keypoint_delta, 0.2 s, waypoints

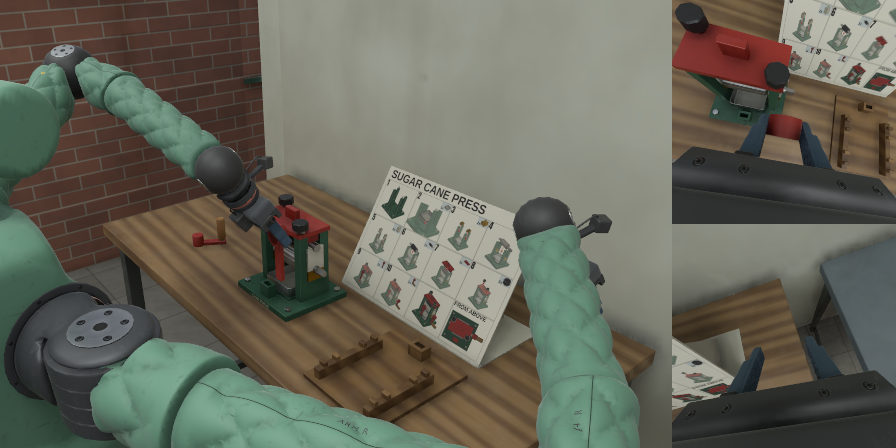R 405 578 928, 48 82 31, 55 0 -84, 58. L -119 577 1178, 45 82 36, 62 0 -78, 41. Base. Camera 784, 0 42 91, 100 0 0

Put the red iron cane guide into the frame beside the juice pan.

R500500500 L477510545494499508507499493 B500500500
